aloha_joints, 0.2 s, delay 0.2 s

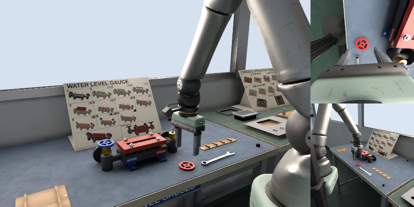R joints 23 19 -23 133 15 30 76, 300 -253 926, 0 0 -100, 72 -69 0, 72. Torso joints 545. Camera 321 472 1262, 12 -96 -24, -99 -12 0
[0.406, 0.337, -0.404, 2.317, 0.262, 0.525, 1.320, 0.66, 0.545]

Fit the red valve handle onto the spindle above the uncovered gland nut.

[0.420, 0.343, -0.392, 2.318, 0.258, 0.517, 1.322, 0.66, 0.545]
